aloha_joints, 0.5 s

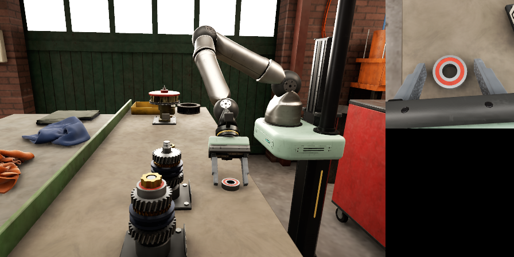R joints 8 60 60 125 33 -15 81, 361 430 18, 6 72 -69, 100 -9 0, 67. Torso joints 526. Base. Camera 519 1034 328, -9 -96 -27, -100 9 2
[0.132, 1.055, 1.042, 2.174, 0.583, -0.262, 1.421, 0.61, 0.526, 0.000, 0.000, 0.000]

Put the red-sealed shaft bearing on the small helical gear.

[0.131, 0.981, 1.049, 2.166, 0.633, -0.218, 1.437, 0.33, 0.526, 0.000, 0.000, 0.000]
